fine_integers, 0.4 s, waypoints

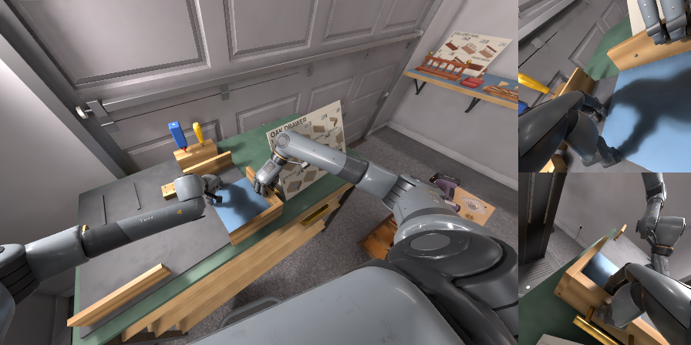R 490 -189 67, 0 1 -100, -28 96 1, 11, tips 17 33 123, 25 60 125, 6 61 125, -14 61 121. L 571 14 30, 5 7 -100, -86 51 -1, 60, tips 17 -8 124, 27 -86 125, 6 -85 125, -16 -85 121. Base. Camera 124 -26 633, 62 -22 -75, -33 -94 0
48960,-18858,6652,4371,-31090,-94,1122,1682,3291,12306,2470,6041,12495,560,6087,12466,-1381,6082,12099,57149,1390,2958,-15210,26559,543,6047,1701,-828,12412,2710,-8581,12515,560,-8470,12461,-1601,-8511,12116,0,0,0

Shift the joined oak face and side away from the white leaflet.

49031,-18835,6942,4387,-31079,-545,0,2403,7590,9776,2281,3196,11124,560,4656,11765,-1288,5366,11823,57495,2412,4925,-15153,26627,566,5746,1734,-858,12318,2686,-8130,12417,560,-8491,12456,-1593,-8533,12137,0,0,5
